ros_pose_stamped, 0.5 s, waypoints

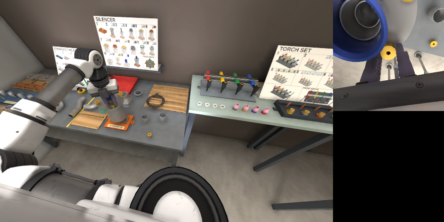R 587 361 209, 0 0 -100, 47 -88 0, 25. Base. Head 11 49. Camera 247 15 610, 65 13 -75, 20 -98 0
pose: {position: {x: 0.5870, y: 0.3612, z: 0.2087}, orientation: {x: -0.970, y: -0.244, z: 0.001, w: 0.001}}
gripper: {position: 0.0247}
base: {forward: 0.0000, left: 0.0000, turn_left: 0.000}
head: {pan: 0.199, tilt: 0.848}

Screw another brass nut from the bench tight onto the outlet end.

pose: {position: {x: 0.5877, y: 0.3616, z: 0.2085}, orientation: {x: -0.996, y: -0.084, z: 0.002, w: 0.001}}
gripper: {position: 0.0397}
head: {pan: 0.198, tilt: 0.848}
